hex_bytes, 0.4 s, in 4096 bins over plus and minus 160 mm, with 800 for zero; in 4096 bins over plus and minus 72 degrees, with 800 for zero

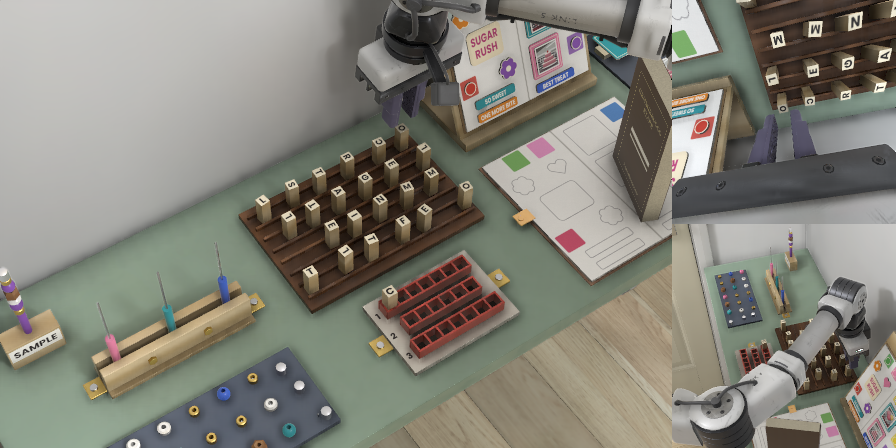R 54 949 899, -8 99 11, -83 0 -56, 18. Camera 1769, -2 79 61, 100 2 0

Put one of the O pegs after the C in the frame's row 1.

83180392F800800800D6D
